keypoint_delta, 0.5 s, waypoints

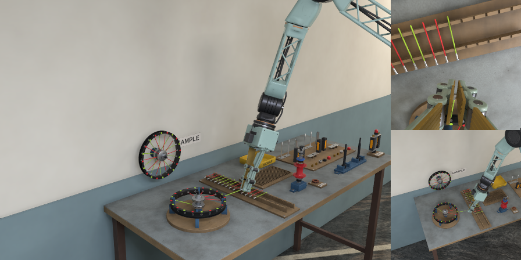R 200 647 1434, -28 93 -24, 38 -12 -92, 5. Base. Camera 733, 0 28 96, 100 0 0

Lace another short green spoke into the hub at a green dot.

R491500496502499495498500505 B500500500
